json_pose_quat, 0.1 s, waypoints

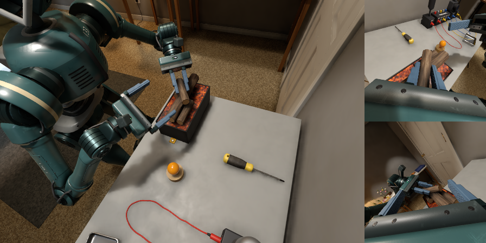R 394 -91 235, 53 85 -7, 75 -51 -42, 110. L 432 21 165, 36 -74 -57, -90 -44 0, 27. Base. Camera 587 -409 628, -22 52 -82, 97 23 -11
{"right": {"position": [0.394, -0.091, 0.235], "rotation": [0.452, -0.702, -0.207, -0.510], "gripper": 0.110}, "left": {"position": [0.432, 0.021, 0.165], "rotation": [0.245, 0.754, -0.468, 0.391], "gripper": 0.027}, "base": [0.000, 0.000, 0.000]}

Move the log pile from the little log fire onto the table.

{"left": {"position": [0.432, 0.021, 0.180], "rotation": [0.247, 0.752, -0.471, 0.390], "gripper": 0.000}}
